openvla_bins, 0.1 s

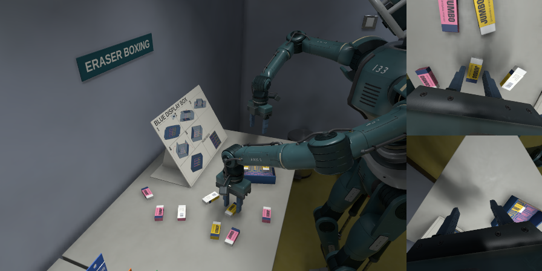R 251 -37 1287, 3 87 50, 54 40 -74, 71. L 102 244 978, 3 87 50, -78 -29 56, 40. Base. Camera 728, -3 -87 -50

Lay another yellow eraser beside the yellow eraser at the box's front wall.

128 128 128 128 128 128 164 128 129 128 128 128 128 92 128 128 128
